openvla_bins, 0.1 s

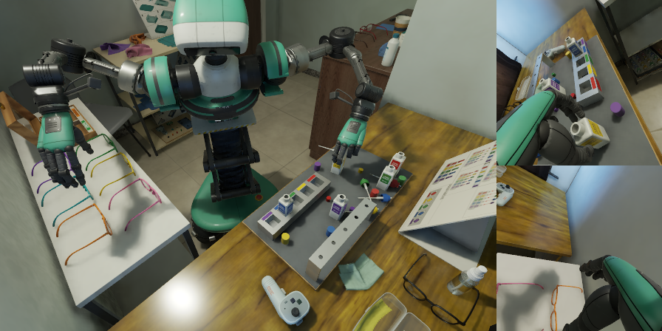R -419 -1 643, 5 71 70, 22 68 -70, 96, tips 15 -12 123, 21 106 124, 4 106 125, -13 107 122, -28 104 102. L 325 -35 883, 6 70 71, 55 -61 56, 44, tips 15 -17 124, 23 -76 125, 6 -76 125, -10 -40 66, -21 -39 60. Base. Camera 706, -5 -71 -70

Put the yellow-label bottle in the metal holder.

128 128 128 128 128 128 255 128 128 128 128 128 128 128 128 128 128 128 128 128 128 128 128 128 128 128 128 128 98 128 128 128 128 129 128 128 129 128 128 128 128 128 128 128 128 128 128
